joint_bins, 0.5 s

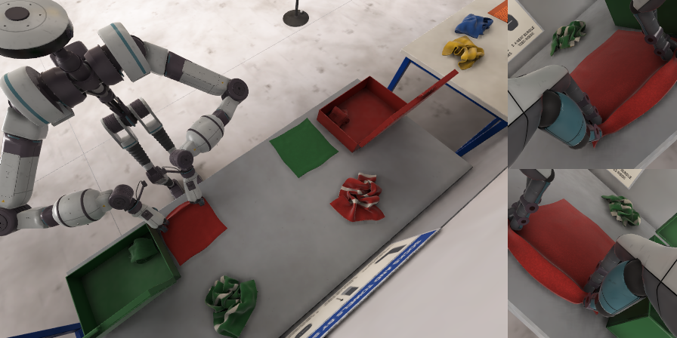R joints 65 52 -73 125 23 -69 63, 581 -118 842, 3 0 -100, 97 23 3, 1, tips 21 44 154, 29 64 155, 6 66 155. L joints 60 46 -67 125 21 -74 59, 582 76 843, 3 0 -100, -97 24 -3, 0, tips 21 -43 154, 30 -63 155, 6 -62 153. Torso joints 500. Base. Camera 1099 145 1988, -38 20 -90, 59 80 -7

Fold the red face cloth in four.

132 128 130 129 137 124 126 0 128 128 128 128 127 127 128 128 128 132 127 130 129 135 123 125 0 128 128 128 128 129 127 128 129 128 128 128 128 128
